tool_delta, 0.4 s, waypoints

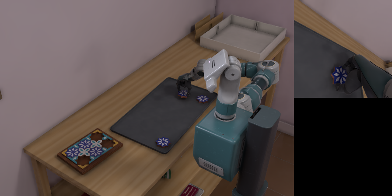R 200 1207 1775, -1 100 2, -66 -2 75, 34, tips 15 12 124, 15 79 125, 6 43 69, -10 40 61, -21 40 55. Base. Camera 2091, 0 58 82, 100 0 0

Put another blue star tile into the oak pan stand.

R602504482500500489485t500512499i501488499m500500497r500501497l500501497 B500500500
